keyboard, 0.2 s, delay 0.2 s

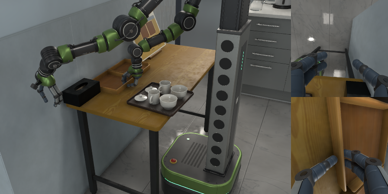R -137 801 1647, -50 82 27, -72 -57 38, 10, tips 0 -13 144, 12 14 147, -12 13 148. L -451 655 1183, 4 100 2, -87 2 49, 52, tips 0 36 145, 12 -33 146, -12 -33 146. Base. Camera 826, -1 48 88, 100 3 0

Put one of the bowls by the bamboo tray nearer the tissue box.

R> d15 r14 s8 k1 e3 l1 z17 thumb 0 -4 0 index 0 4 1 middle 0 3 0
